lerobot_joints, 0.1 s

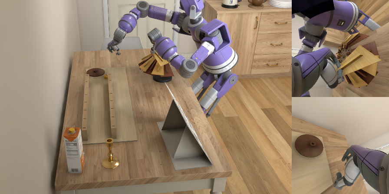R joints 139 38 -128 85 -104 91 -74, 565 -335 142, -24 -10 -96, 40 -92 0, 27, tips 16 18 107, 16 76 108, 7 44 74, -10 40 66. L joints 95 30 -47 110 -67 91 89, 399 -6 253, 22 -51 -83, 93 37 2, 0, tips 17 -36 106, 19 -55 108, 7 -45 62, -10 -43 56. Torso joints 365. Base. Camera 1316 1918 1147, -35 -79 -50, -91 40 1
{"right_j1.pos": 139.4, "right_j2.pos": 38.2, "right_j3.pos": -127.7, "right_j4.pos": 84.6, "right_j5.pos": -103.6, "right_j6.pos": 90.8, "right_j7.pos": -74.1, "right_grip.pos": 28, "right_thumb_x.pos": 16.2, "right_thumb_y.pos": 17.6, "right_thumb_z.pos": 106.7, "right_index_x.pos": 16.5, "right_index_y.pos": 76.1, "right_index_z.pos": 107.7, "right_middle_x.pos": 6.7, "right_middle_y.pos": 43.9, "right_middle_z.pos": 74.0, "right_ring_x.pos": -9.9, "right_ring_y.pos": 40.2, "right_ring_z.pos": 65.5, "left_j1.pos": 95.3, "left_j2.pos": 30.5, "left_j3.pos": -47.2, "left_j4.pos": 110.2, "left_j5.pos": -66.7, "left_j6.pos": 91.1, "left_j7.pos": 88.7, "left_grip.pos": 0, "left_thumb_x.pos": 17.5, "left_thumb_y.pos": -36.4, "left_thumb_z.pos": 105.9, "left_index_x.pos": 18.7, "left_index_y.pos": -55.3, "left_index_z.pos": 107.6, "left_middle_x.pos": 6.7, "left_middle_y.pos": -44.7, "left_middle_z.pos": 62.3, "left_ring_x.pos": -9.9, "left_ring_y.pos": -42.8, "left_ring_z.pos": 55.6, "t1.pos": 364.5, "forward.pos": 0.0, "left.pos": 0.0, "turn_left.pos": 0.0}

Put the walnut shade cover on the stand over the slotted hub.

{"right_j1.pos": 133.2, "right_j2.pos": 41.5, "right_j3.pos": -122.7, "right_j4.pos": 79.2, "right_j5.pos": -114.7, "right_j6.pos": 76.5, "right_j7.pos": -88.2, "right_grip.pos": 29, "right_thumb_x.pos": 15.8, "right_thumb_y.pos": 17.7, "right_thumb_z.pos": 106.6, "right_index_x.pos": 16.6, "right_index_y.pos": 76.3, "right_index_z.pos": 107.4, "right_middle_x.pos": 6.7, "right_middle_y.pos": 43.6, "right_middle_z.pos": 73.6, "right_ring_x.pos": -9.9, "right_ring_y.pos": 40.2, "right_ring_z.pos": 65.6, "left_j1.pos": 93.6, "left_j2.pos": 29.6, "left_j3.pos": -48.6, "left_j4.pos": 117.9, "left_j5.pos": -62.2, "left_j6.pos": 93.4, "left_j7.pos": 89.0, "left_grip.pos": 0, "left_thumb_x.pos": 20.0, "left_thumb_y.pos": -53.5, "left_thumb_z.pos": 96.2, "left_index_x.pos": 22.5, "left_index_y.pos": -39.7, "left_index_z.pos": 97.7, "left_middle_x.pos": 6.7, "left_middle_y.pos": -44.8, "left_middle_z.pos": 62.3, "left_ring_x.pos": -9.9, "left_ring_y.pos": -42.8, "left_ring_z.pos": 55.5, "t1.pos": 365.4, "forward.pos": 0.0, "left.pos": 0.0, "turn_left.pos": 0.0}
